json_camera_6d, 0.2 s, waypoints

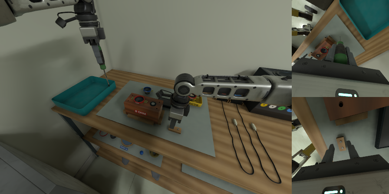R 127 119 459, 0 77 64, 36 -60 71, 40. L -205 -171 436, 1 76 65, -23 -63 74, 29. Base. Head 0 40. Camera 1293, 0 -77 -64
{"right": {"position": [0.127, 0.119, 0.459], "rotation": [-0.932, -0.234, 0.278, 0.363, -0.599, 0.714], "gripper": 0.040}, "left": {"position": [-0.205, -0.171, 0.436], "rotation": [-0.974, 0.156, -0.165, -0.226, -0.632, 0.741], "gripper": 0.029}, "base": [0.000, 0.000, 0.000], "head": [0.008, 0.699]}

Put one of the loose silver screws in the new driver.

{"right": {"position": [0.129, 0.129, 0.467], "rotation": [-0.932, -0.235, 0.277, 0.363, -0.598, 0.715], "gripper": 0.034}, "left": {"position": [-0.205, -0.171, 0.436], "rotation": [-0.974, 0.156, -0.165, -0.226, -0.632, 0.741], "gripper": 0.000}, "base": [0.000, 0.000, 0.000], "head": [0.008, 0.699]}
